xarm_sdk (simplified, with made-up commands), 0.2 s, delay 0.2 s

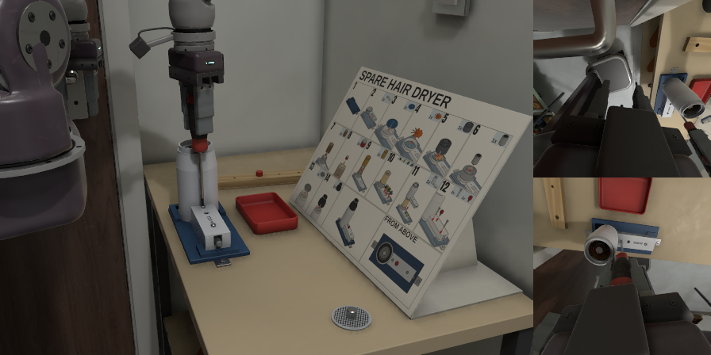R 386 59 197, 1 0 -100, 2 -100 0, 30. L 251 267 202, -1 0 -100, 86 -51 0, 43. Base. Camera -19 -718 429, 54 77 -35, 82 -57 0
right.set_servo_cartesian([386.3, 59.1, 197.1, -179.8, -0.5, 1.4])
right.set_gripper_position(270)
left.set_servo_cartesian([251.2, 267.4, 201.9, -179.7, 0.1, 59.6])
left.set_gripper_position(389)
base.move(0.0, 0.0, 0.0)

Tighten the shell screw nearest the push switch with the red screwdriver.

right.set_servo_cartesian([387.0, 57.7, 197.2, -180.3, -1.1, 51.6])
right.set_gripper_position(0)
left.set_servo_cartesian([251.0, 267.4, 201.9, -179.7, 0.1, 59.6])
base.move(0.0, -0.1, 0.0)
